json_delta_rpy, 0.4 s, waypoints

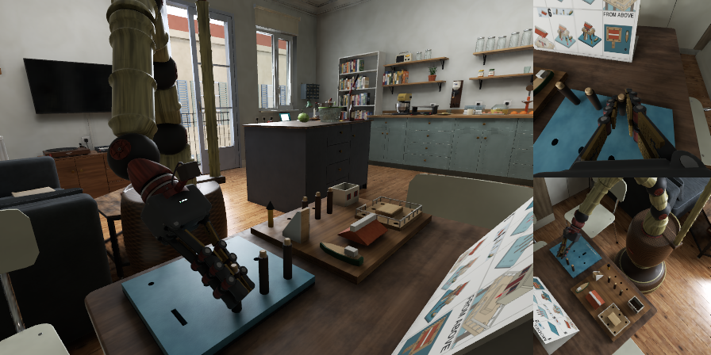R 696 -112 811, 71 29 -64, 38 -93 1, 14. Camera 1006 -272 1062, -79 56 -25, 58 81 -3

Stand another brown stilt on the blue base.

{"arm": {"position": {"x": 0.2, "y": 0.2, "z": -0.6}, "rotation": {"roll": 0.0, "pitch": 0.2, "yaw": 0.0}, "grip": 0.26}}
